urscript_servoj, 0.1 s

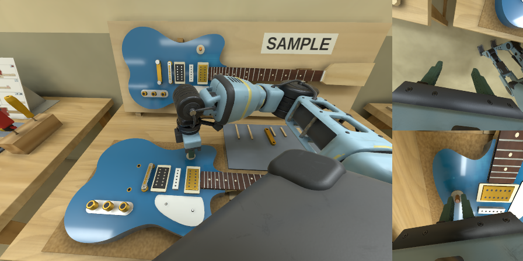R joints 109 44 -81 119 -94 96 4, 434 -174 914, 0 0 -100, -94 34 0, 18. L joints 130 85 -81 126 104 -107 8, 354 400 1031, 0 0 -100, -59 -81 0, 70. Torso joints 397. Base. Head -32 45. Camera 187 -43 1303, 60 -37 -71, -53 -85 0
servoj([1.8990, 0.7638, -1.4074, 2.0773, -1.6391, 1.6749, 0.0749]) # right
rq_move(214) # right
servoj([2.2704, 1.4766, -1.4139, 2.2049, 1.8156, -1.8630, 0.1316]) # left
rq_move(94) # left
set_torso([0.397])
set_base([0.000, 0.000, 0.0000])
set_head([-0.5574, 0.7852])

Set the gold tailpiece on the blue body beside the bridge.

servoj([1.9122, 0.7624, -1.3972, 2.0774, -1.6215, 1.6875, 0.0771]) # right
rq_move(95) # left
set_base([0.000, 0.000, 0.0001])
set_head([-0.5546, 0.7852])
